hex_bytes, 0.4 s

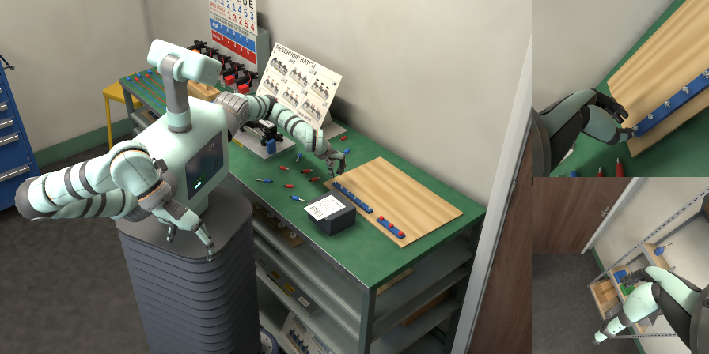R -182 779 811, 0 100 0, 88 0 -47, 81, tips 13 -10 103, 18 89 104, 3 90 105. L 195 1220 1615, 0 100 -1, -78 -1 -63, 18, tips 13 -24 105, 20 -54 105, 6 -54 105. Base. Camera 1284, -3 60 80, 100 4 0

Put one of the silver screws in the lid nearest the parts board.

8008008008008008000008008008008008008008008008007EF7FC833800800800C7C800800800800800800800800800800800800
